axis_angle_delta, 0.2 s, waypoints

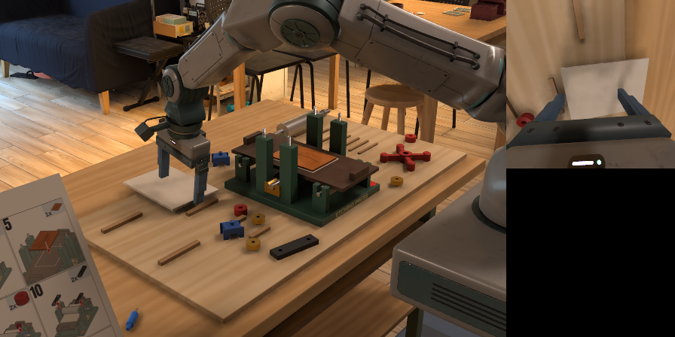R 667 186 44, 17 -2 -98, 98 -6 17, 101. Base. Camera -224 935 615, 62 -66 -42, -74 -67 -2

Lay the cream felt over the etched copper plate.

position: 0.6 -0.1 -0.1; rotation: 0.31 -0.93 0.20 0.1
base: 0.0 0.0 0.0
